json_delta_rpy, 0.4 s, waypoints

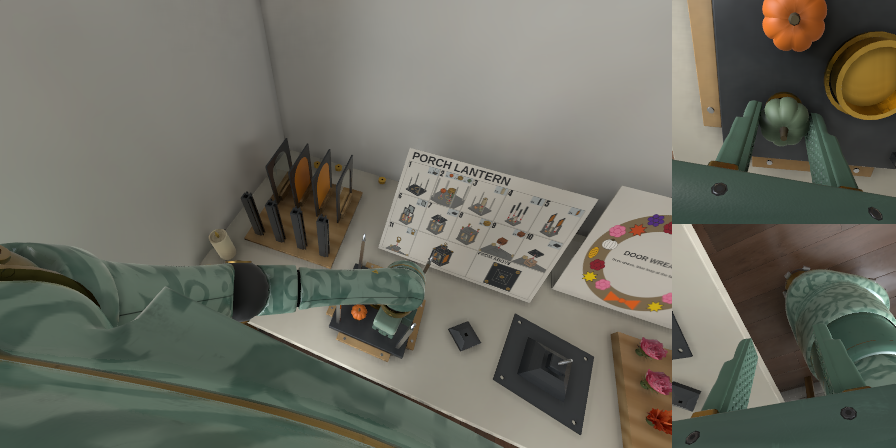R 123 -313 160, 1 -1 -100, -99 12 -1, 48. L 331 -3 41, -3 -2 -100, 99 -12 -2, 38. Base. Head 24 55. Camera 92 29 756, 52 23 -82, 40 -92 0

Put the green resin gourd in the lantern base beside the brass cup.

{"right": {"position": {"x": -0.1, "y": 0.1, "z": 0.0}}, "left": {"position": {"x": 0.1, "y": 0.0, "z": -5.2}, "grip": 0.22}, "head": {"pan": 0.0, "tilt": -0.1}}
